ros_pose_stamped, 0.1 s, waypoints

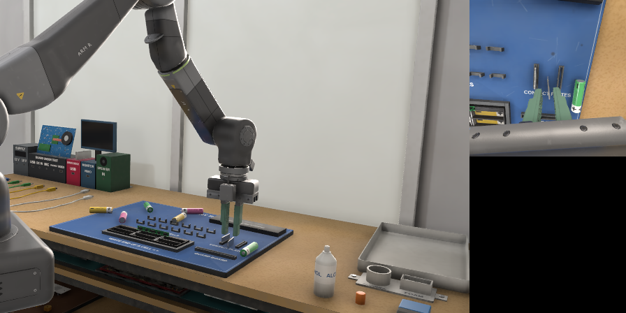R 610 19 52, 0 1 -100, 55 -84 -1, 17. Base. Camera -28 -804 368, 61 78 -14, 79 -61 5
pose: {position: {x: 0.6099, y: 0.0186, z: 0.0525}, orientation: {x: -0.959, y: -0.285, z: 0.001, w: 0.003}}
gripper: {position: 0.0170}
base: {forward: 0.0000, left: 0.0000, turn_left: 0.000}

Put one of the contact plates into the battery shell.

pose: {position: {x: 0.6103, y: 0.0176, z: 0.0497}, orientation: {x: -0.960, y: -0.280, z: 0.000, w: 0.001}}
base: {forward: 0.0002, left: -0.0002, turn_left: 0.000}
